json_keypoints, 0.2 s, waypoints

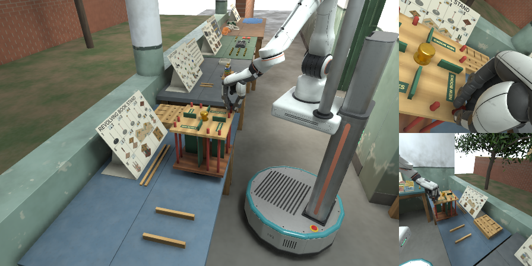R 271 429 294, 5 -2 -100, 100 8 4, 0, tips 22 56 176, 34 78 178, 9 74 178, -15 61 79, -31 60 72. Base. Camera -262 1303 816, 54 -64 -55, -77 -63 -1
{"arm": {"points": [266.0, 430.9, 414.3, 261.5, 427.8, 294.0, 281.4, 429.5, 294.9], "thumb": [22.0, 55.8, 176.1], "index": [34.1, 77.8, 177.9], "middle": [9.0, 73.7, 177.6], "ring": [-14.6, 61.0, 79.5], "little": [-31.2, 59.7, 72.3]}, "base": [0.0, 0.0, 0.000]}

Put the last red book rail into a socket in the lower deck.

{"arm": {"points": [267.4, 431.5, 408.7, 261.0, 427.8, 288.5, 281.6, 429.5, 289.1], "thumb": [22.4, 62.9, 174.0], "index": [32.1, 72.5, 176.1], "middle": [9.0, 72.8, 177.2], "ring": [-15.0, 61.5, 79.1], "little": [-30.5, 59.7, 72.3]}, "base": [-0.4, -1.0, 0.000]}
